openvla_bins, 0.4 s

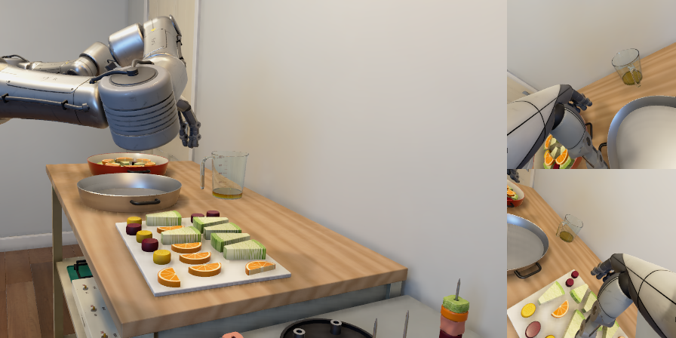R -201 -61 1067, -7 98 18, 69 -9 72, 104, tips 9 -10 133, 25 112 135, 7 113 135, -11 113 131. L -396 -141 1483, -6 98 18, -69 9 -71, 104, tips 9 10 133, 25 -112 135, 7 -113 135, -11 -113 131. Base. Camera 385, 7 -98 -19

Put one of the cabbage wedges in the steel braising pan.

130 129 127 128 128 129 255 128 128 128 128 128 128 128 128 128 128 128 128 130 128 127 128 128 129 255 128 128 128 128 128 128 128 128 128 128 128 128 124 83 94
